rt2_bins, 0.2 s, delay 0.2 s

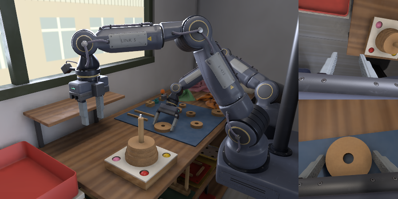R 544 -41 24, 3 57 -82, 100 -4 0, 110. L 433 521 309, -1 0 -100, 4 -100 0, 50. Base. Camera -85 923 591, 57 -75 -34, -80 -60 0

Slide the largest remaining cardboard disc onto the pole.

0 128 128 128 128 128 128 32 128 128 128 128 128 128 140 128 128 128
